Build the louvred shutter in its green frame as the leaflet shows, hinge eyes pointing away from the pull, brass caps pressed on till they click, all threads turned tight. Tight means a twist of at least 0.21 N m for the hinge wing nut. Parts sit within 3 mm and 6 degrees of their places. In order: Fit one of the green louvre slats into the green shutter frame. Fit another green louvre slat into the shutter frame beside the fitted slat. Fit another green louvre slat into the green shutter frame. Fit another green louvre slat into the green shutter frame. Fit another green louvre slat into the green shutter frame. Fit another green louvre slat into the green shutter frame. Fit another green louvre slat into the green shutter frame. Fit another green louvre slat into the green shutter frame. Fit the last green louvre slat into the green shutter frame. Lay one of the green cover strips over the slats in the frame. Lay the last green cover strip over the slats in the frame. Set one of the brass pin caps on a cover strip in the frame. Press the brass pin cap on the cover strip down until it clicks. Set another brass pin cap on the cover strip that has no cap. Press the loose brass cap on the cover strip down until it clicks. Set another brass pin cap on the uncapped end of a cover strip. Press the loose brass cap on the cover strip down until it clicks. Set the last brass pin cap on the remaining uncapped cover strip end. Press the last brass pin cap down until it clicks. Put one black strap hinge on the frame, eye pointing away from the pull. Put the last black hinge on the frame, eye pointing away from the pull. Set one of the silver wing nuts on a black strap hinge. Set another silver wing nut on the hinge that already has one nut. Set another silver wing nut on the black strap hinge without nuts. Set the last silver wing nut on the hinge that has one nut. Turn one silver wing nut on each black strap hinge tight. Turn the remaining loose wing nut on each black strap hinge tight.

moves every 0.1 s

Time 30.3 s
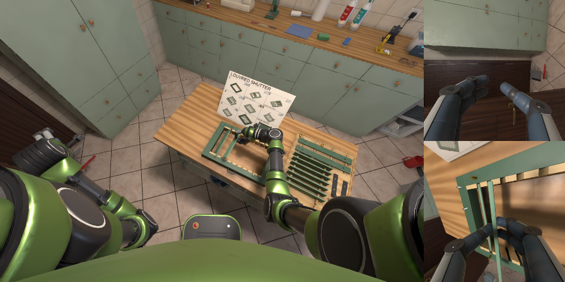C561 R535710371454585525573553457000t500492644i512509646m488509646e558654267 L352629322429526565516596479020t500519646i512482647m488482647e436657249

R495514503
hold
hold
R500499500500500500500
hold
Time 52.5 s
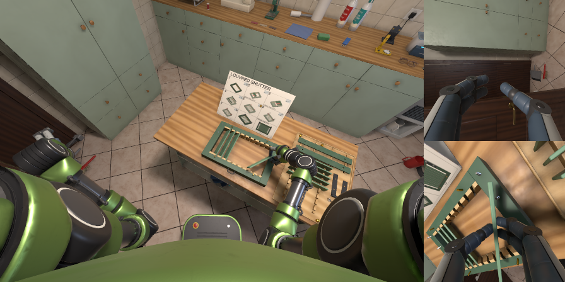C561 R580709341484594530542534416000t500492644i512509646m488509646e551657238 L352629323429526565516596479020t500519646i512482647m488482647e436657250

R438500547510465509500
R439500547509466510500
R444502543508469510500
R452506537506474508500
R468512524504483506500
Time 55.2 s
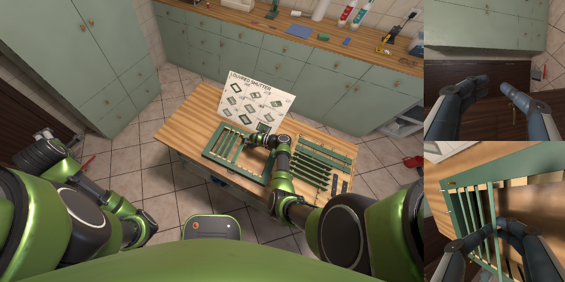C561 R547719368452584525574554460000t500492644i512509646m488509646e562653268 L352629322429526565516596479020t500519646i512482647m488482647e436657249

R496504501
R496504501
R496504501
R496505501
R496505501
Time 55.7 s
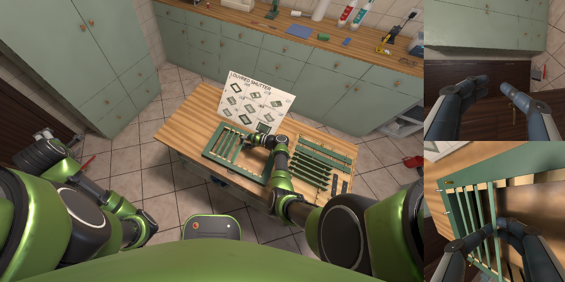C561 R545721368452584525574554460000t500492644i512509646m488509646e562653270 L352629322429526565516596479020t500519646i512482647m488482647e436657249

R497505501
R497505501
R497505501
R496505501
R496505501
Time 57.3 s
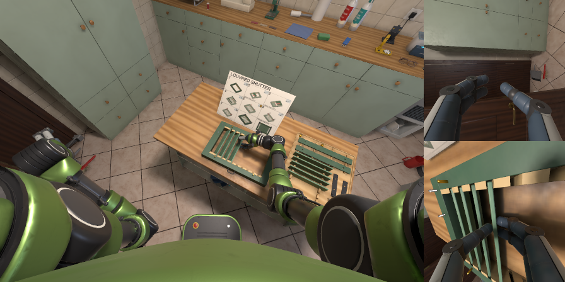C561 R542725370452584525574554460006t500489645i512512646m488512647e562652273 L352629322429526565516596479020t500519646i512482647m488482647e436657249

Rt500498500
Ri500501500
Rt500498500i500501500m500501500
R502493498t500498501i500501500
R506485496t500497501m500501500
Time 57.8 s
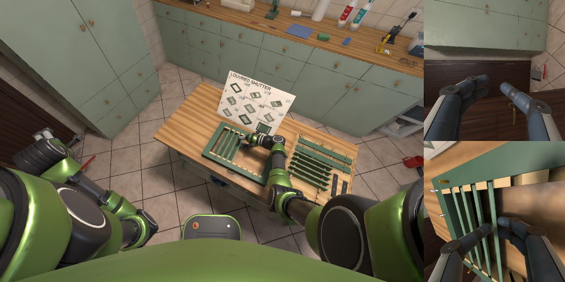C561 R542725370452584525574554460010t500486645i512514646m488514647e562652272 L352629322429526565516596479020t500519646i512482647m488482647e436657249

R516473490500502499500
R526464484499506498500
R541469473497515495500
R554481462494525493500
R564492455492532491500
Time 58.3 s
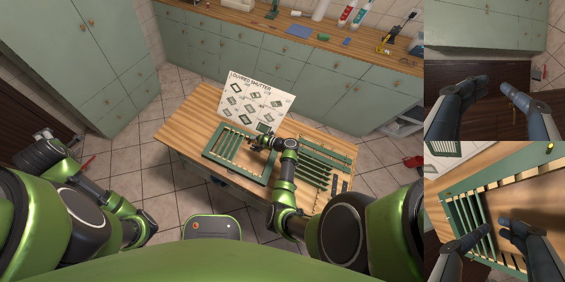C561 R559713360463588530567548443013t500484646i512514646m488515647e559656257 L352629322429526565516596479020t500519646i512482647m488482647e436657249

R568497453491535491500
R570498453490536492500
R570499454489537493500
R570500454488537494500
R571500454488536494500
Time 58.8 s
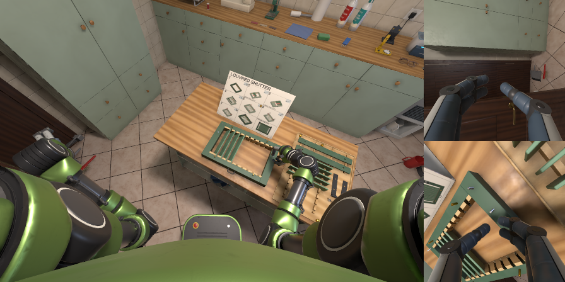C561 R586712342486595529535532412013t500484646i512514646m488515647e552657240 L352629323429526565516596479020t500519646i512482647m488482647e436657250

R571500453487536496500
R572500453487536497500
R572500454486537499500
R572499454486536500500
R569498457487535501500
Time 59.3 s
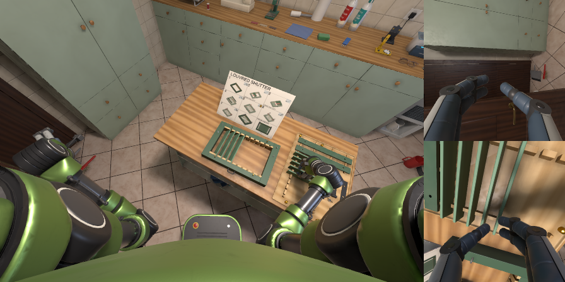C561 R618712322501599513484513402013t500484646i512514646m488515647e551657240 L352629323429526565516596479020t500519646i512482647m488482647e436657250

R563497460488532502500
R551498468491525502500
R536501477493518502500
R521503486496510501500
hold
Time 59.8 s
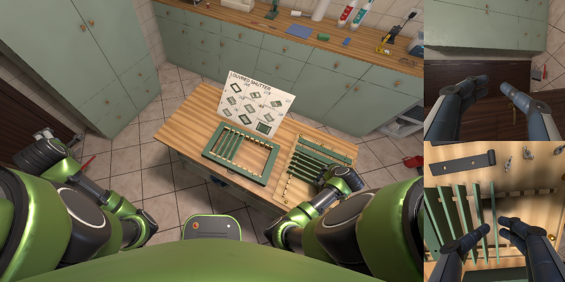C561 R638713309499600500451500413013t500484646i512514646m488515647e557657245 L352629323429526565516596479020t500519646i512482647m488482647e436657250

hold
hold
hold
hold
hold
R500505499
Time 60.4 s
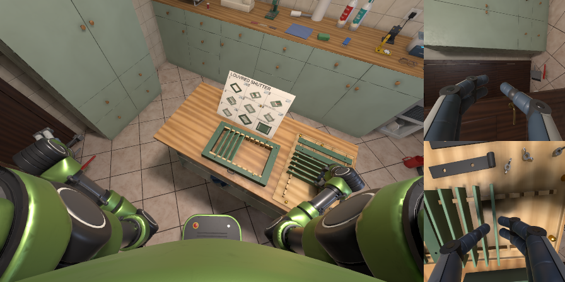C561 R638713309500600500450500413013t500484646i512514646m488515647e558657246 L352629323429526565516596479020t500519646i512482647m488482647e436657250

R500511499
R500520499
R500525499500501500500
R500524499
R500519499t500504500i500496500m500495500
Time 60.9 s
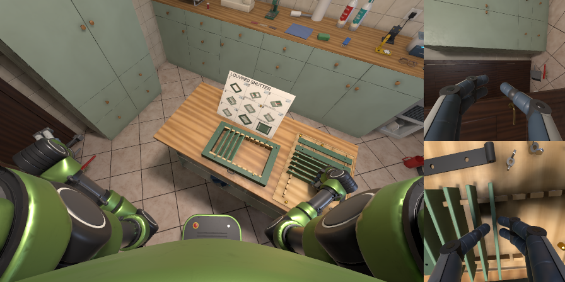C561 R638721309500600500450500414013t500484646i512514646m488515647e558657246 L352629323429526565516596479020t500519646i512482647m488482647e436657250

R500511499t500505500
Rt500505500i500496500m500494500
Rt500505500i500495500m500494500
Rt500501500i500495500m500499500
Rt500501499i500499500m500498499
Rt500513494i500492496m500490495
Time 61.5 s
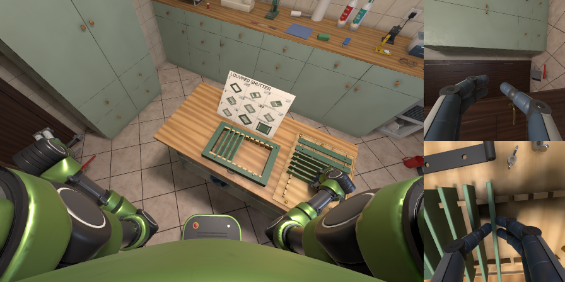C561 R639723309500600500450500414004t500488646i512510647m488510647e559657246 L352629323429526565516596479020t500519646i512482647m488482647e436657250

Rt500525486i500484491m500481490
R500498499t500531480i500477487m500475486
R500490499t500529481
R500479500
R498464501500499499500t500527483
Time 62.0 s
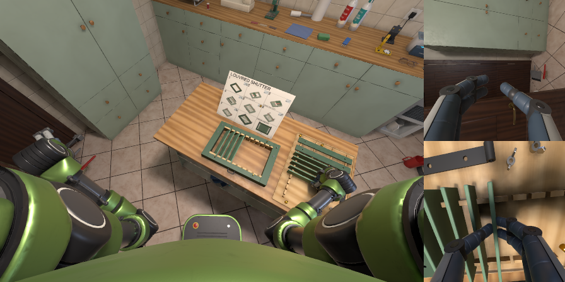C561 R638721309500600500450500414000t500492644i512509646m488509646e558657246 L352629323429526565516596479020t500519646i512482647m488482647e436657250

R492454504501495499500
R472463516505485498500
R451480529509473497500
R435494538512465497500
R431498541514462498500
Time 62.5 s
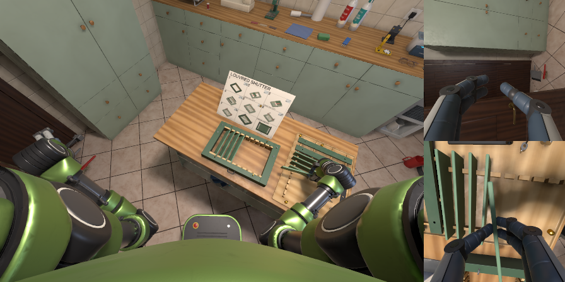C561 R625708318503600508474509404000t500492644i512509646m488509646e552657241 L352629323429526565516596479020t500519646i512482647m488482647e436657250

R430500542514461500500
R430500542515461501500
R431501542515461503500
R431501543514461505500
R432500543513461507500
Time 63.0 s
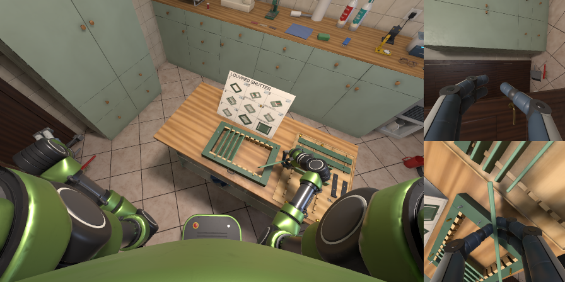C561 R594708337491596527530529409000t500492644i512509646m488509646e550657239 L352629323429526565516596479020t500519646i512482647m488482647e436657250

R432500543513461508500
R432500544512461509500
R432501544511462510500
R438502541509465511500t500526484i500476487m500474486
R446505535507469510500
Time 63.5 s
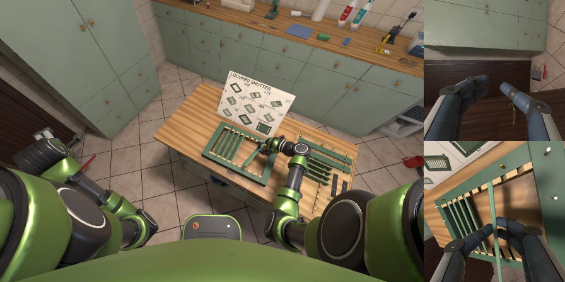C561 R564709356463588529568547444000t500492644i512509646m488509646e559657253 L352629323429526565516596479020t500519646i512482647m488482647e436657250

R464512523505479507500
R481517511503489504500
R494514503
hold
hold
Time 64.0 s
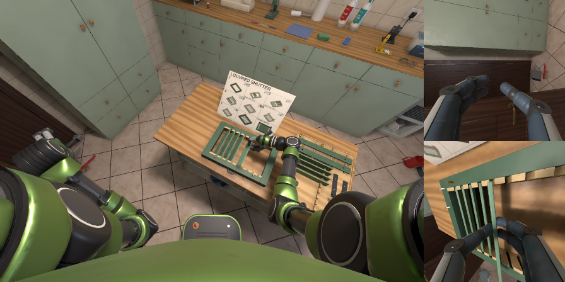C561 R554714361452584525574554460000t500492644i512509646m488509646e562655263 L352629322429526565516596479020t500519646i512482647m488482647e436657249

hold
hold
R500500499
hold
hold
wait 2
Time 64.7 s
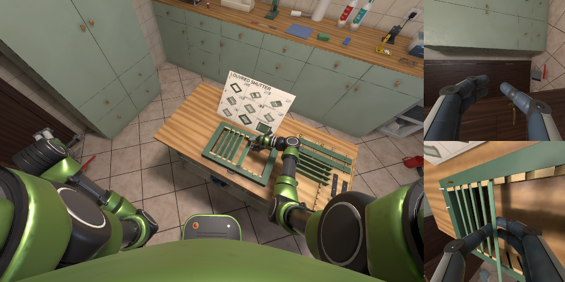C561 R554714361452584525574554460000t500492644i512509646m488509646e562655263 L352629322429526565516596479020t500519646i512482647m488482647e436657250

R501500501
R503500504500499500500
R503501505
R503503503
R501505500
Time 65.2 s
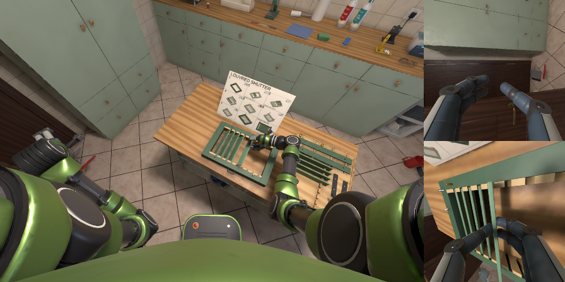C561 R555715363452584524575554461000t500492644i512509646m488509646e563654265 L352629322429526565516596479020t500519646i512482647m488482647e436657249

R500506499
R499506500
R498505500
R497505501
R496505501
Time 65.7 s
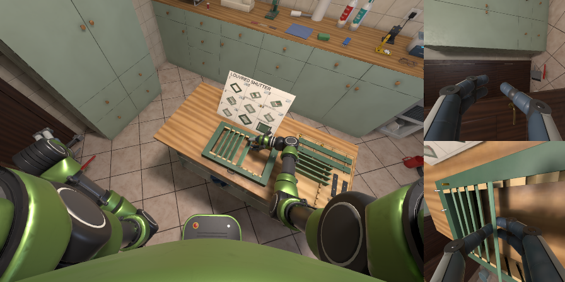C561 R555718363452584524575554461000t500492644i512509646m488509646e563654266 L352629322429526565516596479020t500519646i512482647m488482647e436657250

R496505501t500526485i500475486
R496505501
R497505501
R497504501
R496505501
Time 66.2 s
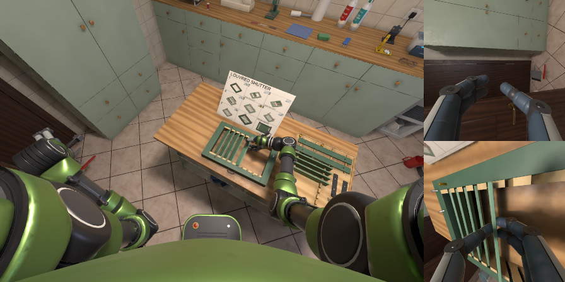C561 R553720364452584524575554461000t500492644i512509646m488509646e563653268 L352629322429526565516596479020t500519646i512482647m488482647e436657249

R496505501
R496505501
R496505501
R496505501
R496505502
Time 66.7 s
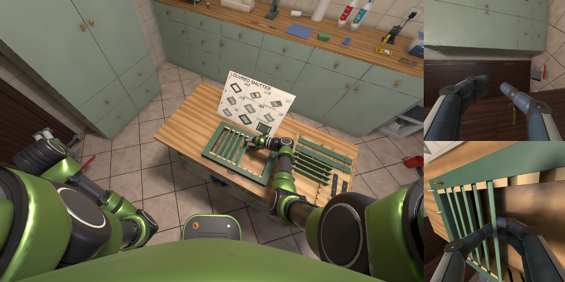C561 R551723365452584524575554461000t500492644i512509646m488509646e563653269 L352629322429526565516596479020t500519646i512482647m488482647e436657249

R497504502
R497504501
R497504501
R497504500
hold
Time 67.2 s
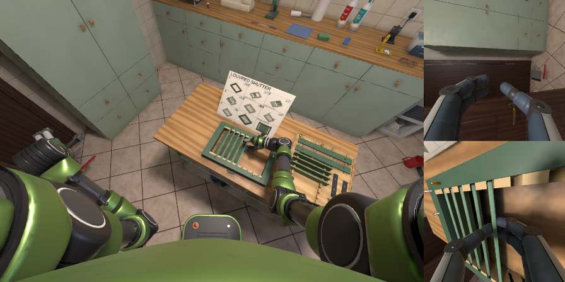C561 R550725366452584524575554461000t500492644i512509646m488509646e564653271 L352629322429526565516596479020t500519646i512482647m488482647e436657249

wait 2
Rt500522488i500478488m500477488
Rt500509496i500490496m500490496
Rt500499500i500501500m500501500
Rt500498500i500502500m500502500
Rt500498500i500503500m500503500
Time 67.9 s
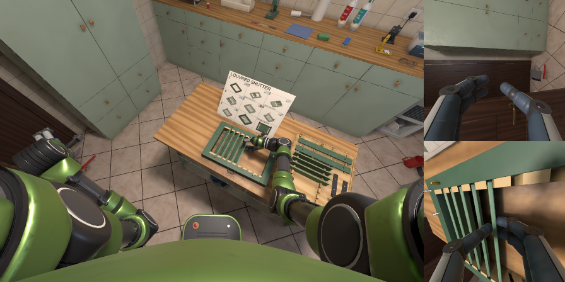C561 R549725366452584524575554461004t500489645i512511646m488511647e563653271 L352629322429526565516596479020t500519646i512482647m488482647e436657249

Rt500498500i500503500m500503500
Rt500498500
Rm500502500
R501498499t500498500i500501500m500502500
R503493498t500498501i500501500
R507485496t500498501i500501500
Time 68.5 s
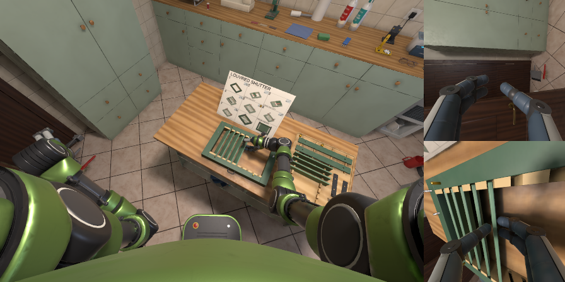C561 R550725366452584524575554461011t500486645i512514646m488514647e563653270 L352629322429526565516596479020t500519646i512482647m488482647e436657249

R514473491499502499500i500501500
R523464486498505499500t500499500
R538468478497514496500
R553481469495525493500
R563492463493533491500
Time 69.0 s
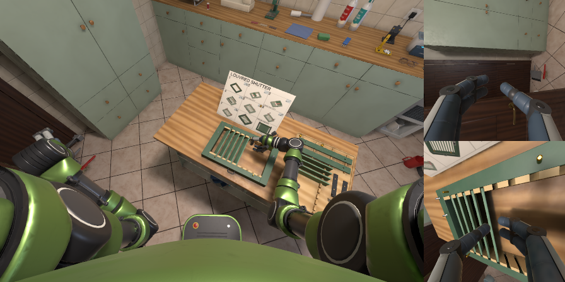C561 R562713359460587528570549448013t500484645i512515646m488515647e561656258 L352629322429526565516596479020t500519646i512482647m488482647e436657249

R567497461491536491500
R569498461490537492500
R569499461489537493500
R570500461488537494500
R570500462488537495500
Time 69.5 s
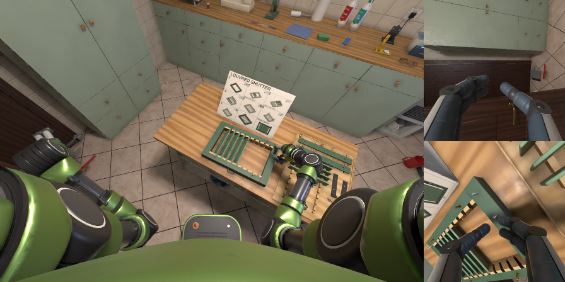C561 R593713343486595529536532412013t500484645i512515646m488515647e554657243 L352629323429526565516596479020t500519646i512482647m488482647e436657250

R570500462487537496500
R570500462487537497500
R571499462486538498500
R571498463486537500500
R567497465487535501500
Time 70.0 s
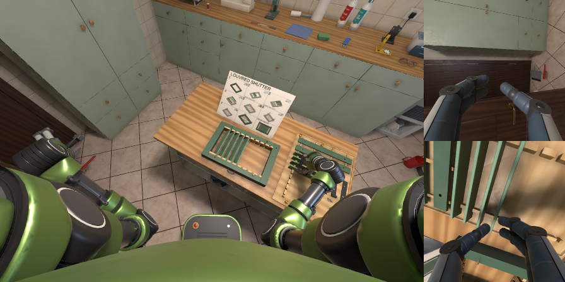C561 R623712327500599513483513402013t500484645i512515646m488515647e556657245 L352629323429526565516596479020t500519646i512482647m488482647e436657250

R561497469489531502500
R547499476492524502500
R532501483494517501500
R517502490
R508501495498504500500
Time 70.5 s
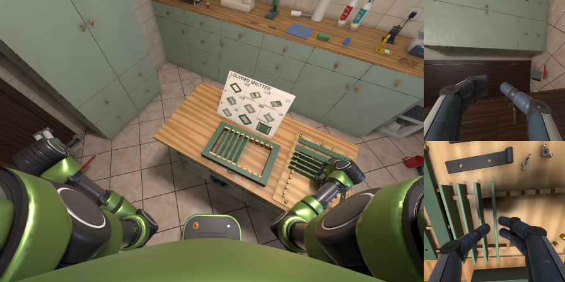C561 R642712317500600501451501413013t500484645i512515646m488515647e563657250 L352629323429526565516596479020t500519646i512482647m488482647e436657250

hold
hold
hold
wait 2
R500505499
R499511499
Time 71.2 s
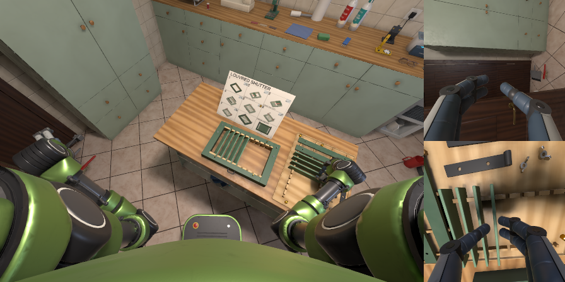C561 R643713316500600500450500413013t500484645i512515646m488515647e564657250 L352629323429526565516596479020t500519646i512482647m488482647e436657250

R499519499
R499524499500500499500
R500524499
R500519499t500504500i500496500m500495500
R500511499t500505500i500495500m500494500
